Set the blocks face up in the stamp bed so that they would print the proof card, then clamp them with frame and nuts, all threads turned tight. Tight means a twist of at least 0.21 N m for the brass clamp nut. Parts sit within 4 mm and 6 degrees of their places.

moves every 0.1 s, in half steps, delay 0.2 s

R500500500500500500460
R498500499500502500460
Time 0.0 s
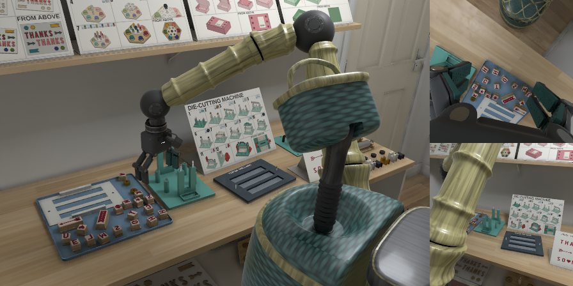C526 R460666532500600500434500425112e568557543

R497500501498504499460
R490498502495512496460
R481496506493522492467
R472496511489534490500
R464498514484546488500e455516505
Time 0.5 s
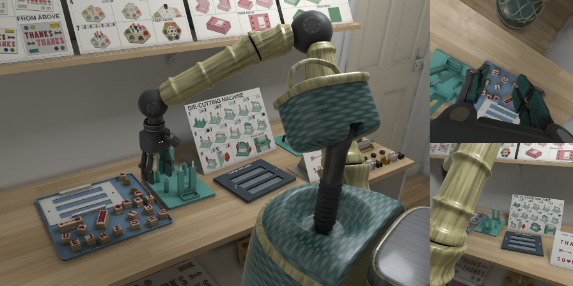C526 R458666533502600497429499429045e567557543

R460502518482552487500e454524513
R456510521479554488500
R458524522478554491500
R460538523476554495500
R462550524475554497500
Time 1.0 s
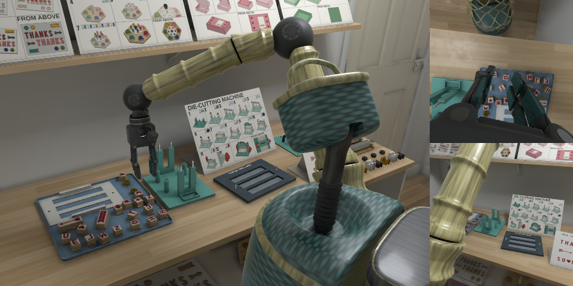C526 R448667537508597478405500468036e555562544

R463562526476554499500e483550549
R463566526477554502500e493552552
R467568526478552505500e498552550
R473568523481542506500e500548545
R480566515488532507500e501542538
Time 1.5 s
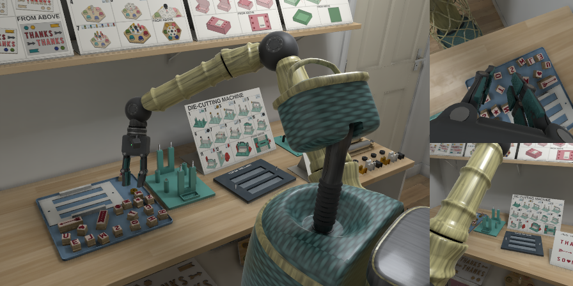C526 R437682544493590456402501518036e548574555

R488556507493520505500
R496544505496510503500
R500530500
R501514498
R501504498
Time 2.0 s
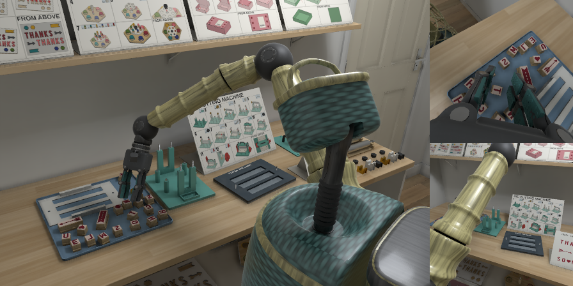C526 R433697548480585451408501539036e547584564

hold
hold
hold
hold
R497514501
R496528505
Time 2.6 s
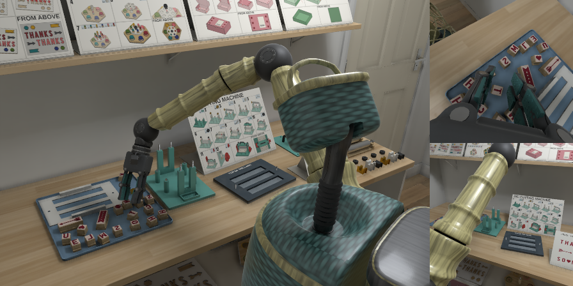C526 R434698548480585451408500539036e546585564

R497540507
R497542505
R498540504
R499536502
R500530500
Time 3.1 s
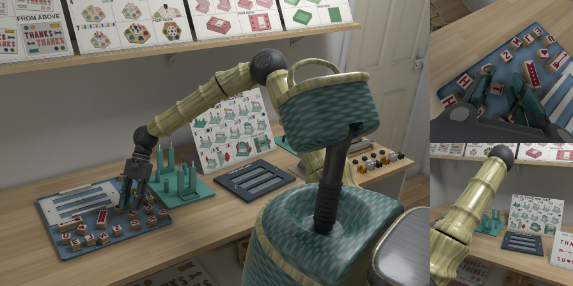C526 R433707549480585451408501538036e543589566

R501522498
R501512498e501510507
hold
R500500500
hold
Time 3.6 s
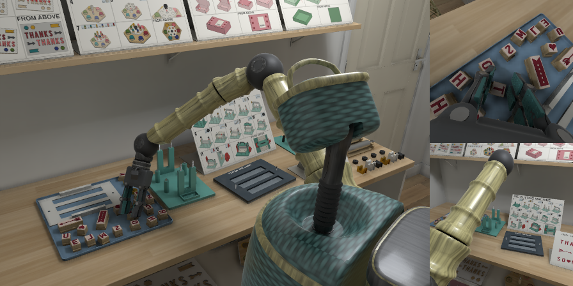C526 R433714549480585451408500539036e541593568

R498500499500500500464
hold
hold
hold
hold
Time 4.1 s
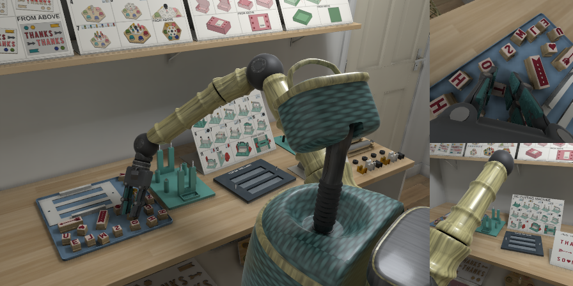C526 R433714549480585451408500539026e541594568

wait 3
R500492500
R500482500
R500464500
R501450498
R505446498
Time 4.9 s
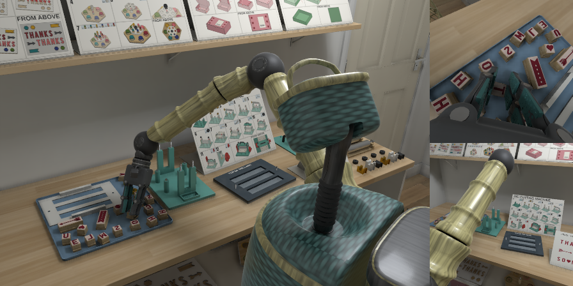C526 R433711549480585451408500539026e542593568

R513450500500502500500
R534468503
R556484507500504500500e557480510
R579494512500506500500
R594498517500508500500
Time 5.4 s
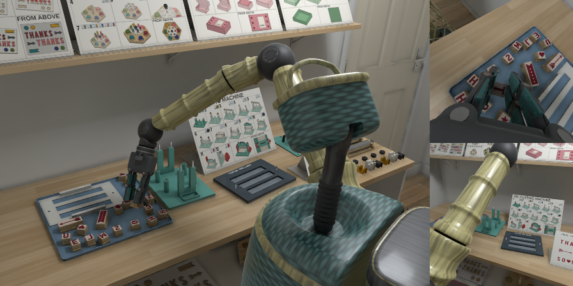C526 R438700550479585452408500540026e548585565

R602498519498508499500
R602498523499508497500e594484508
R600500528501508498500e593488505
R598500532501508498500e594490503
R597498534501508498500
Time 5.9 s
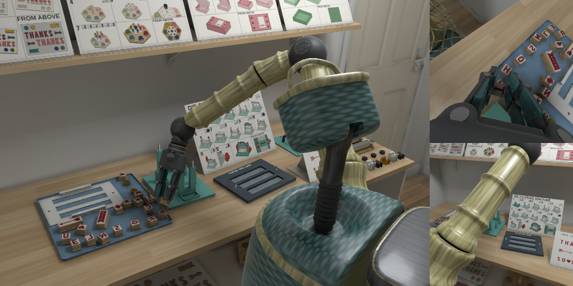C526 R464699555475585453412500547026e572579568

R595500537501508498500
R589500541499508497500
R586500546499508497500e584504496
R585500550501508498500e582506496
R582500551501508498500e577506493
